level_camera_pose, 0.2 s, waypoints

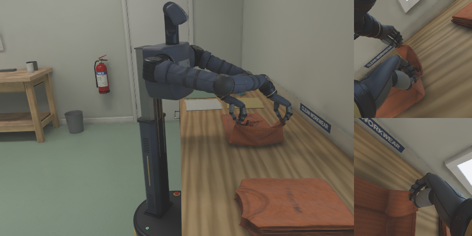R 511 532 1387, 0 99 -10, 99 -1 -14, 0, tips 17 44 121, 20 59 125, 4 59 124, -12 54 122, -28 56 109. L 287 532 1380, 5 99 -11, -99 6 14, 0, tips 16 -44 121, 21 -58 124, 4 -56 124, -12 -54 122, -28 -56 110. Base. Camera 1490, -2 34 94, 100 4 0
R628633597500599490599499486000t500500500i500500500m500500500r500500500l500500500 L572633595505599489401506514000t500500500i500500500m500500500r500500500l500500500 B500500500

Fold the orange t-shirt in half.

R628629604500599488599498487000t500510496i500491496m500496498 L572629603505599488401506513000t501490496i499509497m500501499
